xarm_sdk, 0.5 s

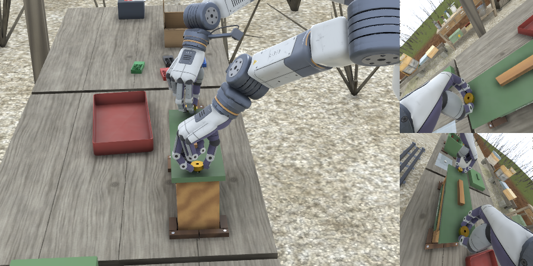R 609 -145 167, 1 -1 -100, 47 88 -1, 19, tips 16 29 124, 24 63 125, 6 63 125, -10 43 56, -22 41 51. L 613 148 168, 0 0 -100, -100 -2 0, 19, tips 14 -29 124, 24 -63 126, 6 -62 125, -10 -42 56, -22 -42 51. Base. Camera 679 1349 850, -5 -89 -45, -100 7 -1
right.set_servo_cartesian([609.3, -145.3, 166.9, -179.6, 0.6, 152.0])
right.set_gripper_position(168)
right.move_thumb(15.8, 29.0, 123.9)
right.move_index(24.1, 63.4, 124.8)
right.move_middle(5.6, 62.6, 125.1)
right.move_ring(-10.2, 43.3, 55.5)
right.move_little(-21.8, 41.5, 50.9)
left.set_servo_cartesian([612.6, 147.5, 168.0, 180.0, -0.2, -88.8])
left.set_gripper_position(165)
left.move_thumb(14.1, -28.5, 123.8)
left.move_index(24.3, -62.7, 125.5)
left.move_middle(6.3, -61.5, 124.8)
left.move_ring(-10.1, -42.3, 55.9)
left.move_little(-22.0, -42.2, 50.8)
base.move(0.0, 0.0, 0.0)

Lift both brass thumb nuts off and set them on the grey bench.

right.set_servo_cartesian([609.1, -143.8, 168.7, -179.8, 0.1, 212.0])
right.set_gripper_position(34)
right.move_thumb(16.6, 48.0, 117.3)
right.move_index(22.8, 56.1, 122.7)
right.move_middle(5.5, 54.9, 121.6)
right.move_ring(-10.4, 43.7, 55.2)
right.move_little(-21.3, 41.3, 51.4)
left.set_servo_cartesian([614.9, 146.5, 168.6, 180.0, 0.2, -29.8])
left.set_gripper_position(35)
left.move_thumb(18.4, -47.5, 117.8)
left.move_index(22.0, -52.8, 122.5)
left.move_middle(6.1, -55.1, 122.2)
left.move_ring(-10.2, -42.5, 55.8)
left.move_little(-21.6, -42.2, 50.6)
base.move(0.0, -0.2, 0.0)
